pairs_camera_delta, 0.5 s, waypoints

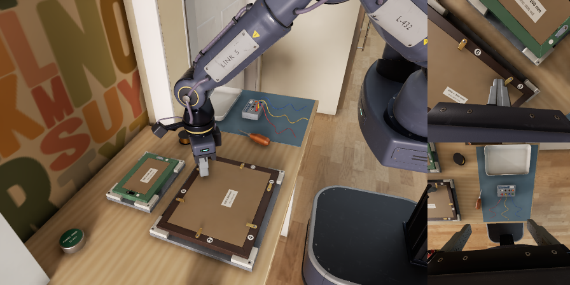R 144 -312 767, 5 79 61, 34 -59 74, 110. L -24 68 731, 6 79 61, -21 -58 78, 0. Camera 532, -5 -79 -61

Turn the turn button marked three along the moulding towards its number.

R: position x=+0 y=+0 z=+0 rotation rx=+0.0 ry=+0.0 rz=+0.1 | L: position x=+7 y=-10 z=+13 rotation rx=-1.3 ry=-18.3 rz=-14.1
